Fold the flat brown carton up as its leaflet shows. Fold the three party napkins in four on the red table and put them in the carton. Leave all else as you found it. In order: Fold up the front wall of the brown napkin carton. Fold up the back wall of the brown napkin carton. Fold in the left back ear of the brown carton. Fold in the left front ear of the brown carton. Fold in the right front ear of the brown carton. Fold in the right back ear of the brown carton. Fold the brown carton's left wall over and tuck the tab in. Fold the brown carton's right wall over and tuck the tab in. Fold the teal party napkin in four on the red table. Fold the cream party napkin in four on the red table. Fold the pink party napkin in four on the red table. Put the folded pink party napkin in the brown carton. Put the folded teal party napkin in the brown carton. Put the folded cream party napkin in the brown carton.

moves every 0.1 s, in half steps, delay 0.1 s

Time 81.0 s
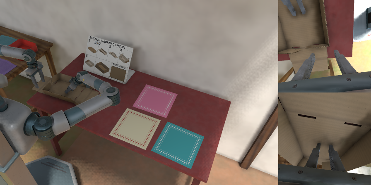C545 R365837589439577522467500406029e464774513 L322817586505600498464500407058e235744589

L580502544492500479500e535516514
L581508535491500476500
L579518528492500474500
L575538521491500470500
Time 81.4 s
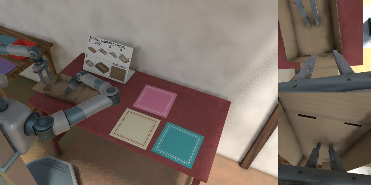C545 R365837589439576522467500406029e464774513 L336818593516598493464499407058e241748591

L569556514491500470497
L554574507493500477500
L539580504494500485500
L523574501498500493500e514540509
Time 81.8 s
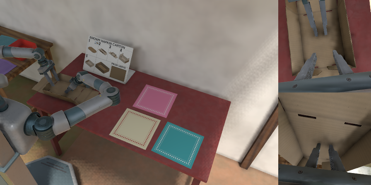C545 R365837589439577522467500406029e464774513 L346827595530595488464500407055e242759594

L511560499
L503538499
L500520500
hold
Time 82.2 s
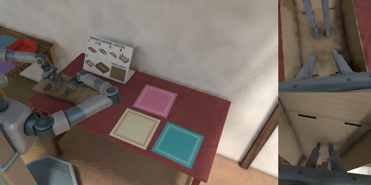C545 R365837589439577522467500406029e464774513 L349836595532594488464500407055e243763595

hold
hold
hold
L498508499
L498514499
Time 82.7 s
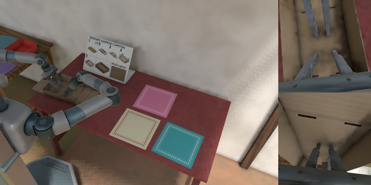C545 R365837589439577522467500406029e464774513 L349836595532594488464500407055e243763595

L498518499
L498520499
L500520500
L500522500
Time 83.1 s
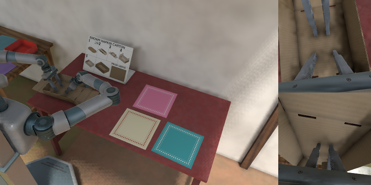C545 R365837589439577522467500406029e464774513 L349838595532594488464500407055e243764595

hold
L500520500
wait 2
R501494498
R504480495497500495506 L500518500
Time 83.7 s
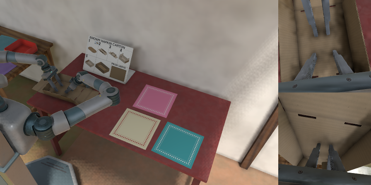C545 R365837589440577522467500406029e464774513 L349838595532594488464500407055e243764595

R512458489494502487500
R518434483492502480507 L500516500
R531428470490504473500 L500514500
R542434457487502468507
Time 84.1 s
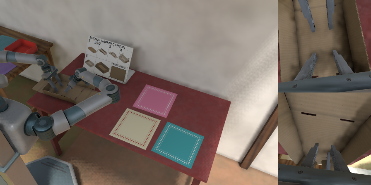C545 R368828586447583519465500406042e463765513 L349838595532594488464500407055e243764595

R547446442488502467500e497410482
R548458432488500467507e499414477
R544466418488500467500 L500516500
R540474410487500468506
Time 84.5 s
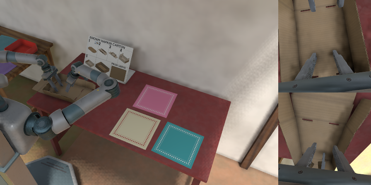C545 R376820576463592514465500407056e463751510 L349838595532594488464500407055e243764595

R536482404485500468500
R531490405487500470504
R525496405489500471500
R519500405490500473504e493454483
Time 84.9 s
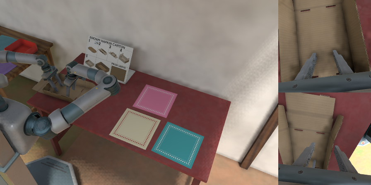C545 R382817560479597508464500407066e463743506 L349838595532594488464500407055e243764595

R512502405489500475500e492454485
R507502403490500478505e489456488
R504504400490500478500e485458493
R499504403490498480500e482460498
